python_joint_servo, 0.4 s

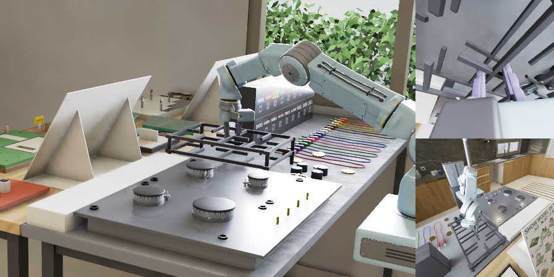R joints 6 63 -32 54 6 82 -12, 707 -216 87, 0 -1 -100, -70 -71 1, 27. Torso joints 516. Base. Camera -160 1706 585, 43 -87 -23, -89 -45 5
arm.servo_j([0.099, 1.105, -0.564, 0.944, 0.110, 1.437, -0.213])
arm.gripper.move(0.027)
torso.move(0.516)
base.move(0.000, 0.000, 0.000)

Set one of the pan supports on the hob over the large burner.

arm.servo_j([0.022, 1.009, -0.590, 1.032, 0.086, 1.461, -0.194])
arm.gripper.move(0.000)
